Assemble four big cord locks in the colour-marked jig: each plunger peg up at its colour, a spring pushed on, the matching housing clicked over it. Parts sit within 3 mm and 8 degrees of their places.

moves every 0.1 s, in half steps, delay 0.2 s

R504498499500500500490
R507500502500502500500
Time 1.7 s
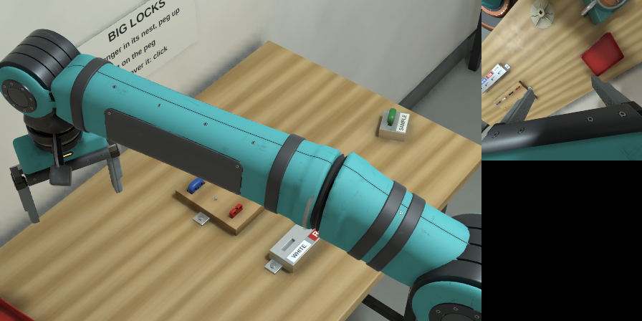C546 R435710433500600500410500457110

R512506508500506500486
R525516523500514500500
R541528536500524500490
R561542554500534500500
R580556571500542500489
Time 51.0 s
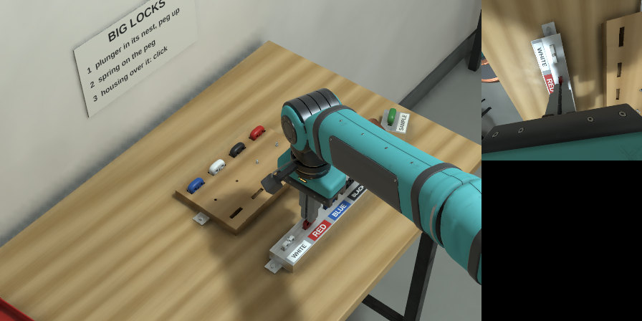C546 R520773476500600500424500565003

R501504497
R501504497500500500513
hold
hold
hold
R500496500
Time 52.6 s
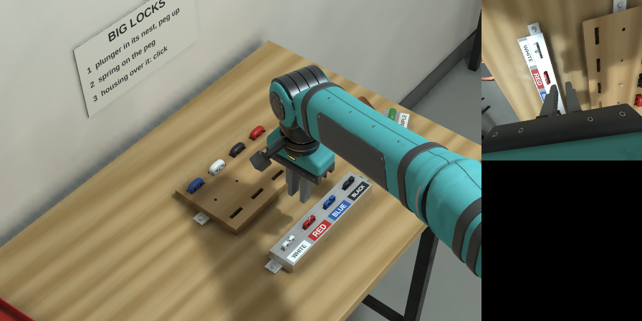C546 R514767488500600500424500565016

R435508613
R439518606
R452534584
R466546557
R481546530
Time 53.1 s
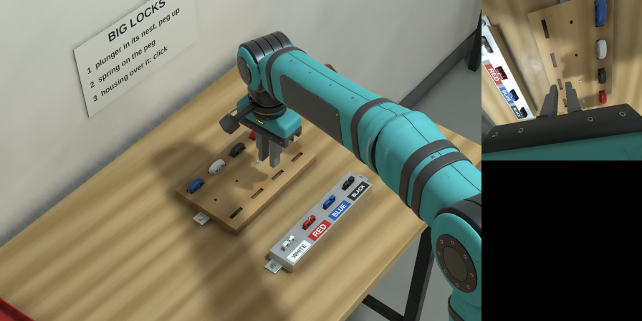C546 R501769510501600500424501565016

R492538512
R499528503
R500520500
hold
hold
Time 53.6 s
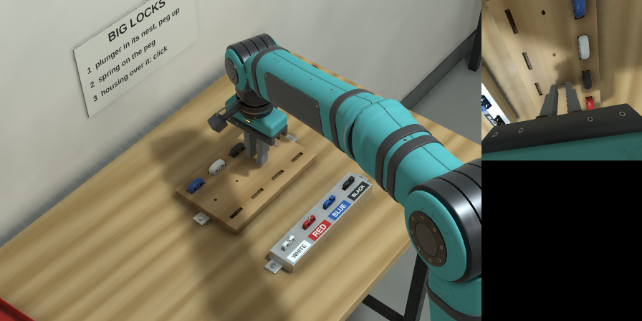C546 R498777515500600500424500565016

hold
hold
R502498499500500500484
hold
hold
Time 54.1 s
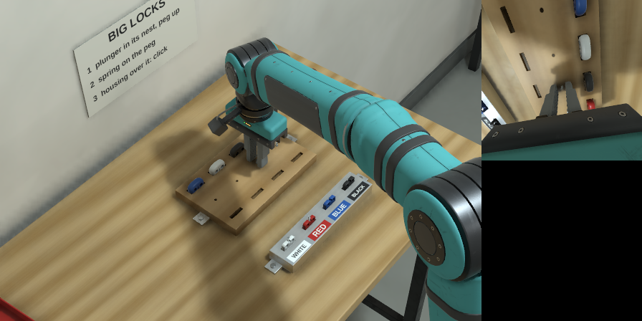C546 R498778515500600500424500565012

hold
R501496497
R501488497
R501478497
R501464497
R503454497
R518450485
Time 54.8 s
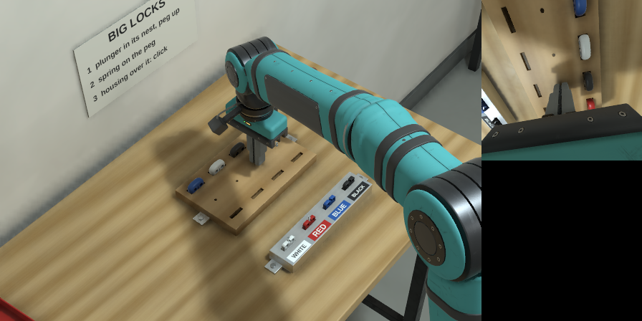C546 R498776515500600500424500565003

R539452466
R568462441
R590474422
R607486409
R613494403
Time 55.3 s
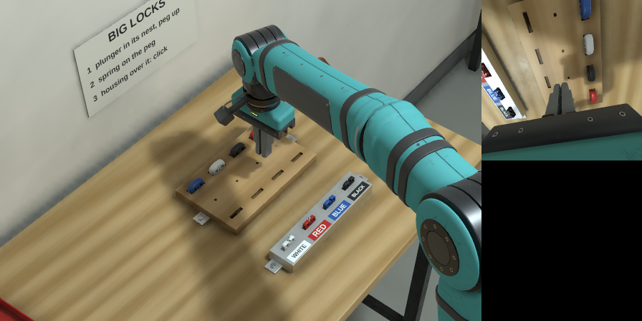C546 R504768510500600500424500565003

R611502403500500500500
R605508410
R581516430
R557520451
R530518472
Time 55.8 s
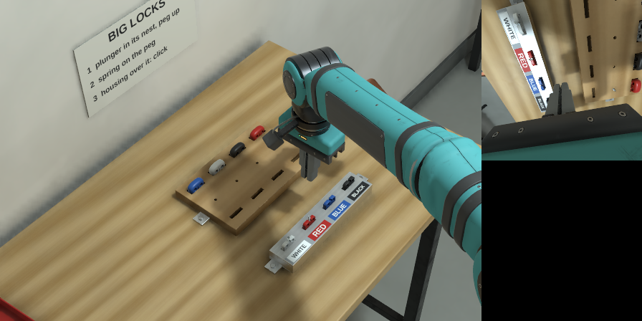C546 R525768492499600500424499565003

hold
hold
hold
hold
R499502498
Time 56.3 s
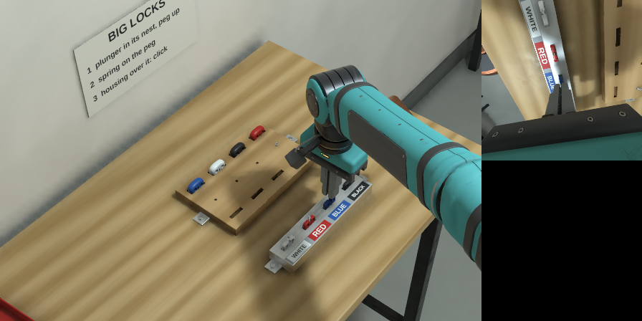C546 R530771488500600500424500565003

R499504498
R500508500
R500506500
R502506499
R501506497
hold
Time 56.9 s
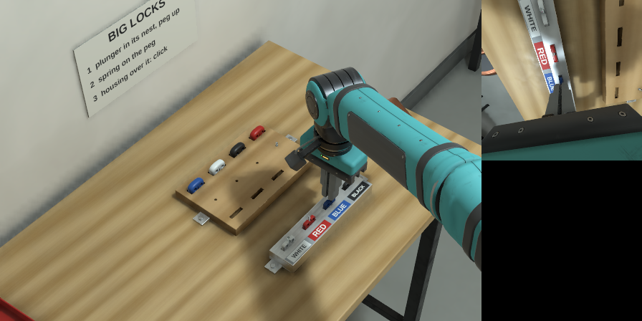C546 R530772488500600500424500565003

hold
hold
hold
R499502498
R501508497
R501510497
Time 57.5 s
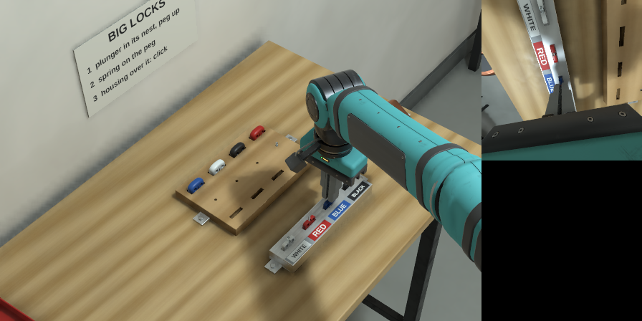C546 R530773488500600500424500565003

R502508499
hold
hold
R501502497
R501498497
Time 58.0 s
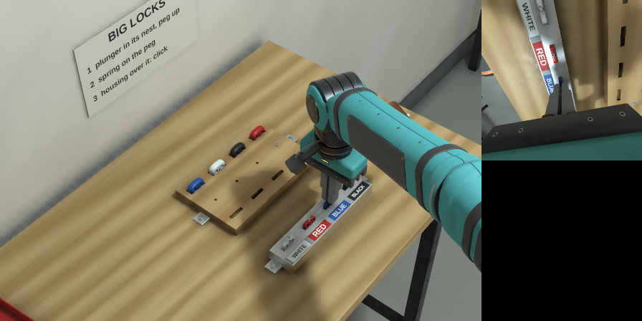C546 R530774488500600500424500565003

R501494497
R501490497
hold
hold
hold
hold
